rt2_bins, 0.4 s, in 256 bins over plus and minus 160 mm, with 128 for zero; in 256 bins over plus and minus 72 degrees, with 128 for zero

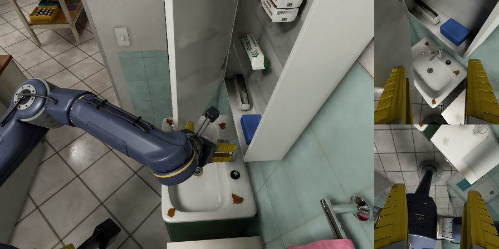R 352 -101 1421, 0 0 -100, 6 -100 0, 110. L 752 39 1329, 70 23 -68, 32 -95 0, 110. Camera 488 -190 1851, 37 48 -79, 79 -61 0

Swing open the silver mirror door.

0 128 128 128 128 128 128 0 129 129 128 128 128 128 0
